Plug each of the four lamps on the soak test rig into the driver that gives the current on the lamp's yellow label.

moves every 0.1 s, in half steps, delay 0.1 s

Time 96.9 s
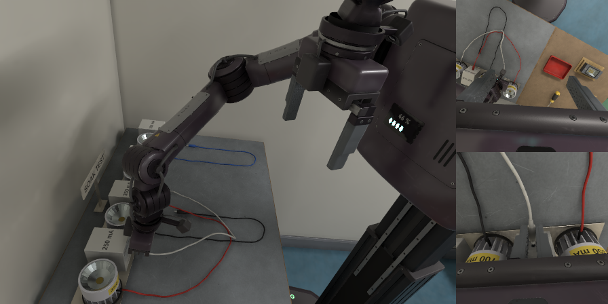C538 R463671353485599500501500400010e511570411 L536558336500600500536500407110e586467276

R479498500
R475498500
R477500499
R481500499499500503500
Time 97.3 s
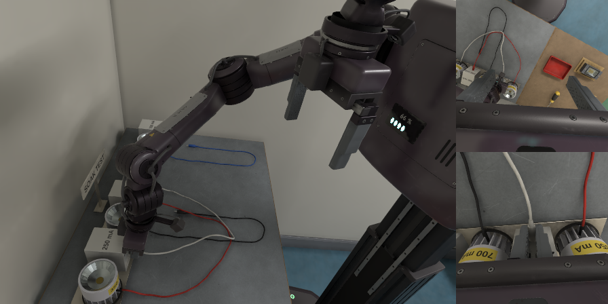C538 R461671354486599500501500400010e510570408 L537558336500600500536500407110e586467276

hold
hold
R497500499
R504498500
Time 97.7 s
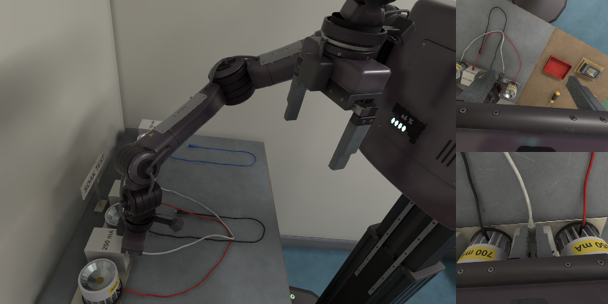C538 R461671354486599500501500400010e511570408 L537558336500600500536500407110e585467276

R506498499
R506498499
R506498499
hold
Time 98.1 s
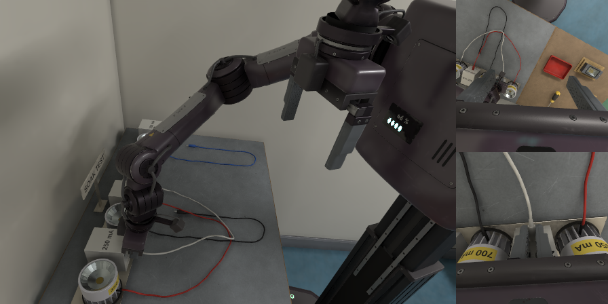C538 R461671354485599500501500400010e511570409 L536558336500600500536500407110e586467276

R506498499500500500516
hold
hold
hold
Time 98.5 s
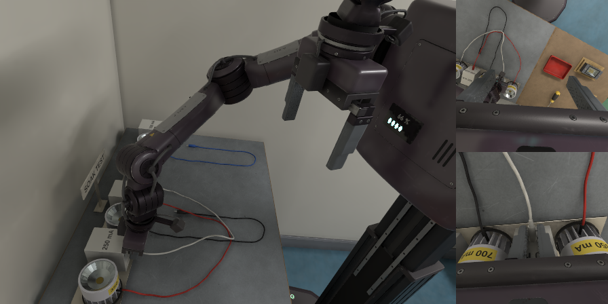C538 R461671353485599500501500400026e511570410 L536558336500600500536500407110e586467275

hold
hold
hold
R516480505
R530464513
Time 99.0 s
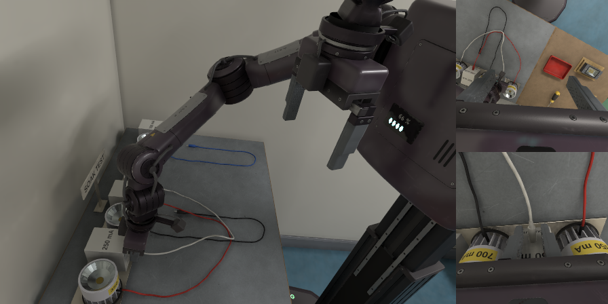C538 R462671354485599500501500400026e511570411 L536558336500600500536500407110e586467276

R536460544
R538466573
R530478591e521474584
R521490600e525472578
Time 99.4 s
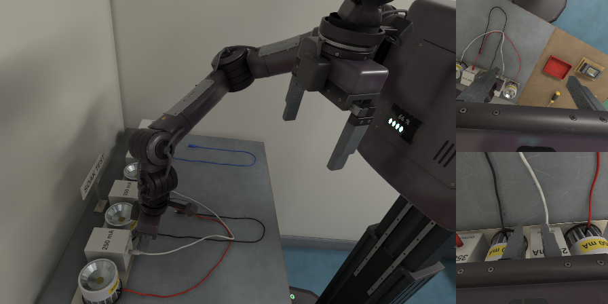C538 R469663365485599500501500400026e514566428 L537558336500600500536500407110e586467276

R516498603e530474575
R517500600e534474570
R517498600e536470565
R518496602
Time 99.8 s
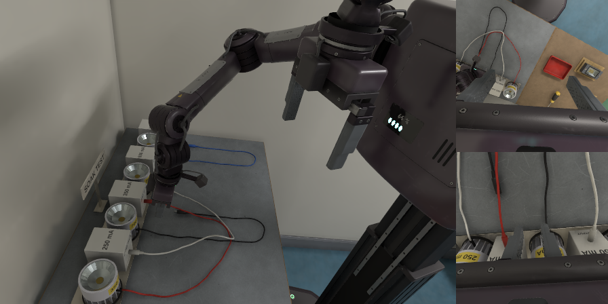C538 R472663388485599500501500400026e522559445 L536558336500600500536500407110e586467275

R518498602
R516498603
R516498603
R516498603501502502500
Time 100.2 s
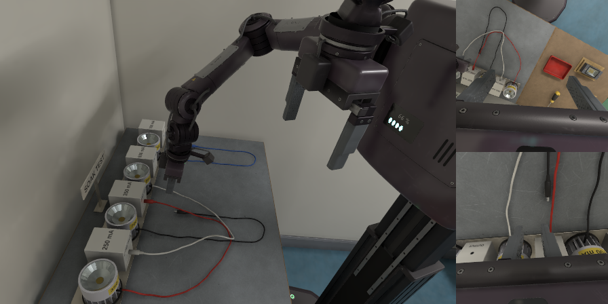C538 R476662411485599500501500400026e532551457 L537558336500600500536500407110e586467275

R516498603
R518498602
R517498600
R516498603
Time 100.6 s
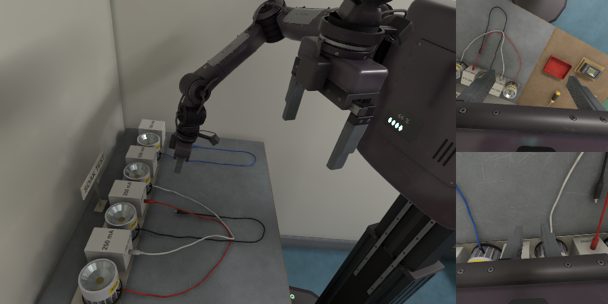C538 R479663431484599500500500400026e538546462 L536558336500600500536500407110e586467275

R516498603
R516498603
R517502600
R518506602
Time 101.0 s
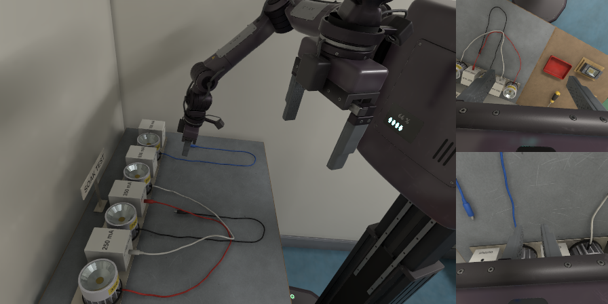C538 R482663457484599500500500400026e545539466 L537558336500600500536500407110e586467275

R518512598
R516514592
R516516571
R512512551
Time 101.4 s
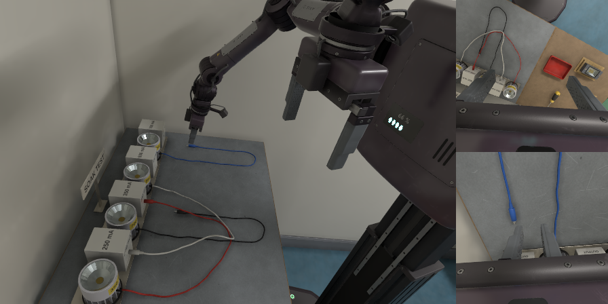C538 R485665476485599500500500400026e545539467 L537558336500600500536500407110e586467275

R507506526
R506500506
hold
hold
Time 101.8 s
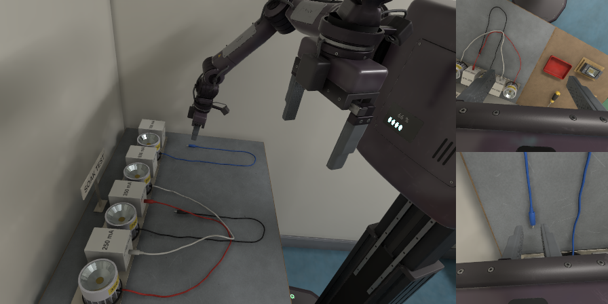C538 R486667483484599500500500400026e545541466 L536558336500600500536500407110e586467275

R502512499
R499528498
R496542497
R495546498
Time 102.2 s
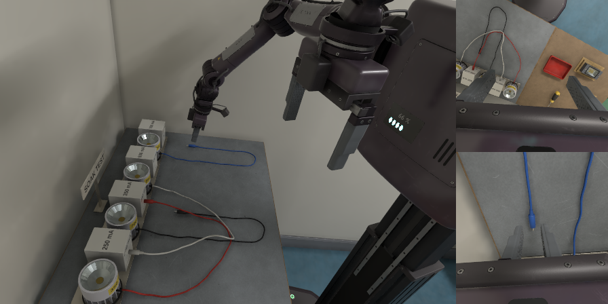C538 R486672483484599500500500400026e542546465 L537558336500600500536500407110e586467275

R499538498
R499526498
R502512499e487514489
hold
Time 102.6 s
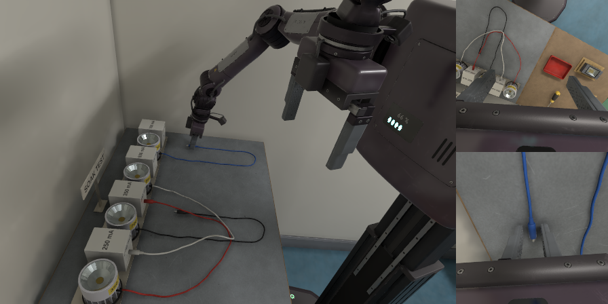C538 R485679483485599500500500400026e540551462 L536558336500600500536500407110e586467275

hold
hold
R502498499500500500474
hold
hold
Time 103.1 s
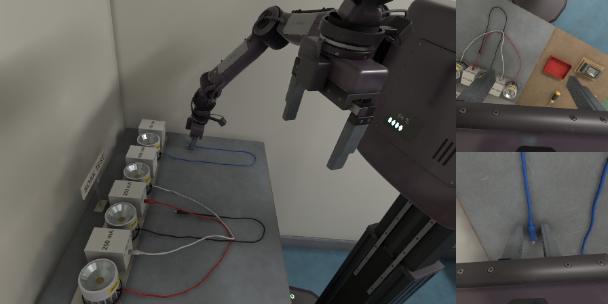C538 R485680483484599500500500400026e539551462 L536558336500600500536500407110e586467275

hold
hold
hold
R503494498
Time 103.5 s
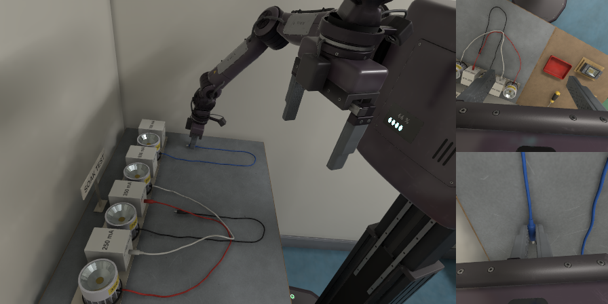C538 R485680483484599500500500400010e539551462 L536558336500600500536500407110e586467275

R501476493
R497456486
R493438472
R490428453
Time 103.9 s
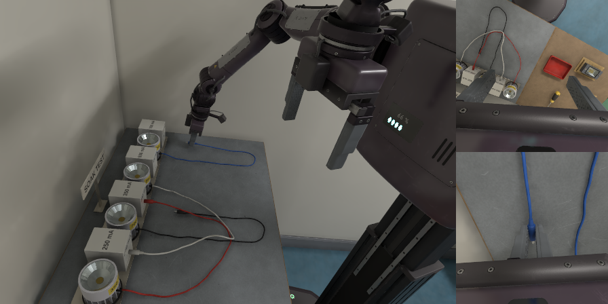C538 R484672479484599500500500400010e542544465 L536558336500600500536500407110e586467275

R492442431
R493464413
R491482402
R490496400
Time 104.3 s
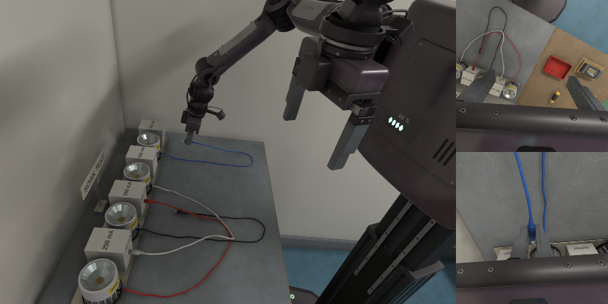C538 R482663465484599500500500400010e545539466 L537558336500600500536500407110e586467275

R484508401500498500500
R475516409
R457526430
R442532452
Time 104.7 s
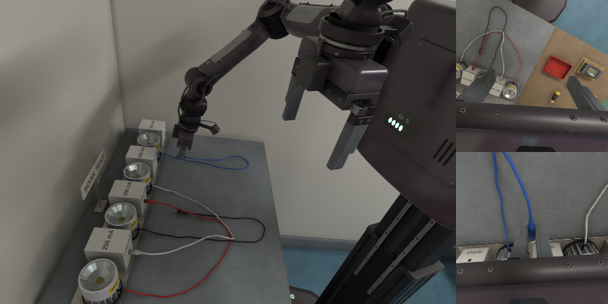C538 R475667443484599500501500400010e538547462 L537558336500600500536500407110e586467275

R444524474
R457512489
R477502496
hold
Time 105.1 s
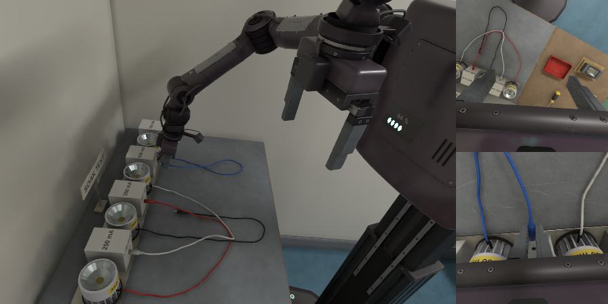C538 R465671439485599500501500400010e531554456 L536558336500600500536500407110e586467275

hold
hold
hold
R496498500
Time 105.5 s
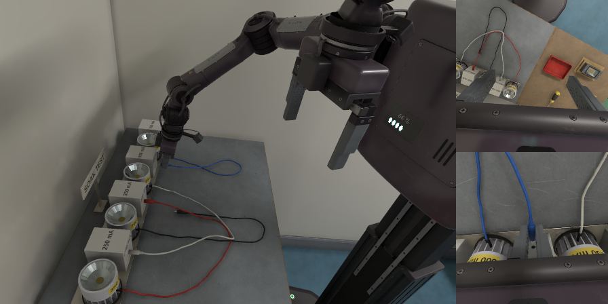C538 R465671439484599500501500400010e531554456 L537558336500600500536500407110e586467275

R490496499499500498500
R486496499
R484498500e481504483
R480498497
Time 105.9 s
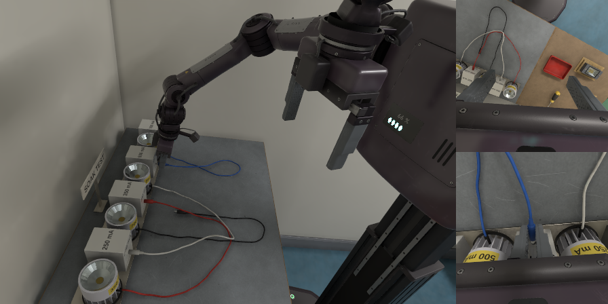C538 R462671440486599500501500400010e529555454 L537558336500600500536500407110e586467275

R474498498
R475498500
hold
hold
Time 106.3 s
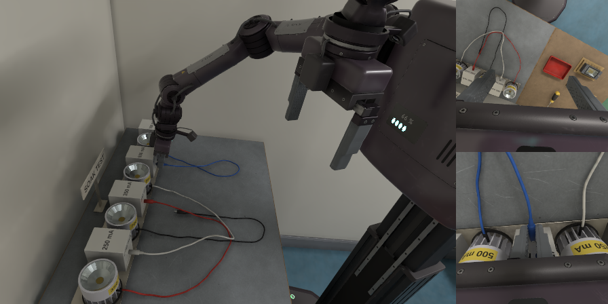C538 R461671440488599500502500400010e527556451 L537558336500600500536500407110e586467276

R475498500
R477498499
hold
hold
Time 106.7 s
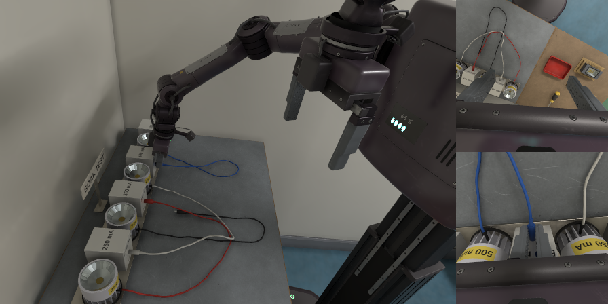C538 R460671440488599500502500400010e526556450 L537558336500600500536500407110e585467276

hold
hold
R491498500
R502498499
R504496500
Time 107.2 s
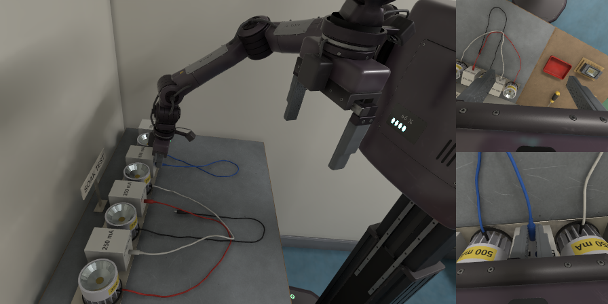C538 R460671440487599500501500400010e527556452 L537558336500600500536500407110e585467276

R503496498
hold
hold
R503496498501500502516
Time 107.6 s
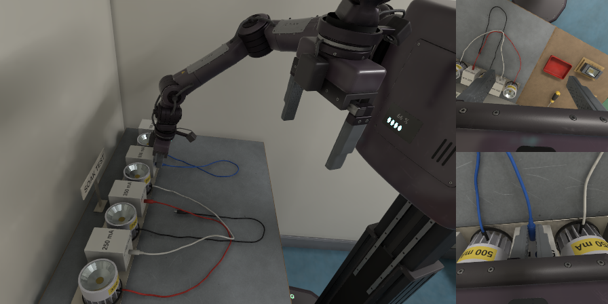C538 R460671440486599500501500400010e528555452 L536558336500600500536500407110e586467275

hold
hold
hold
hold
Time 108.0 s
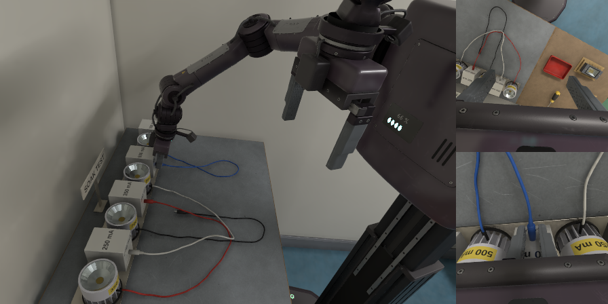C538 R460671439485599500501500400026e528555453 L536558336500600500536500407110e586467275

hold
hold
hold
R514484497
R527468492
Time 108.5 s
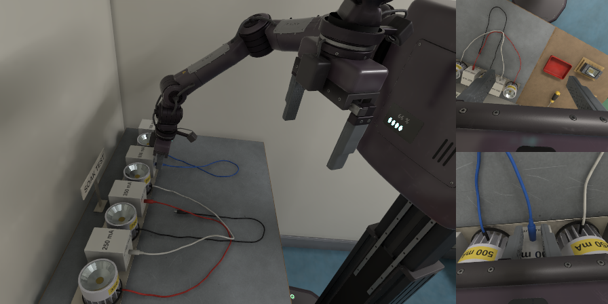C538 R460671440485599500501500400026e528555453 L536558336500600500536500407110e586467275

R540456473
R546456451
R542466431498502501500
R537478418
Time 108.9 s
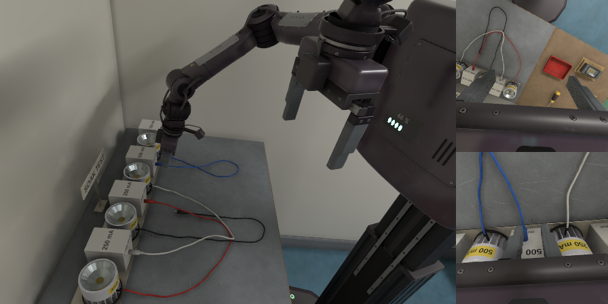C538 R469662432485599500501500400026e534548459 L537558336500600500536500407110e586467275

R537490413
R537500413
R539508419
R540512428500502500500
